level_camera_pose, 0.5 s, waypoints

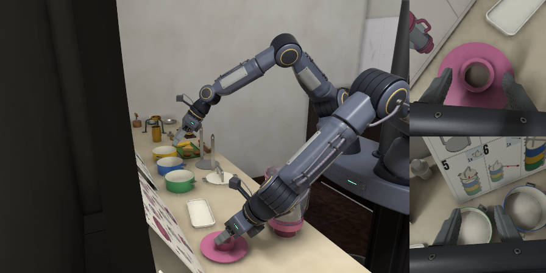R -125 381 1134, -63 78 -4, -6 0 100, 46. L 50 514 712, -48 76 43, 67 0 74, 70. Base. Camera 572, -1 31 95, 100 3 0
R469595533437578496494500600046 L513628428452576543567500574070 B500500500

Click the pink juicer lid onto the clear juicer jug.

L512630428452576543568501574070
